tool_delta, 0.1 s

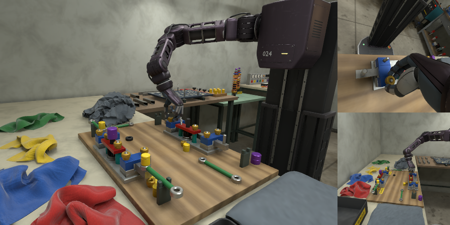R 16 229 811, -21 98 3, 97 21 -15, 17, tips 12 22 104, 20 52 105, 5 52 106, -8 34 55, -18 32 50. Base. Camera 319, 1 25 97, 100 -3 0

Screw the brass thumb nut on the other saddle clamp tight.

R499499501500513560483t502517496i498493498m500493497r500500497l500500499 B500500500
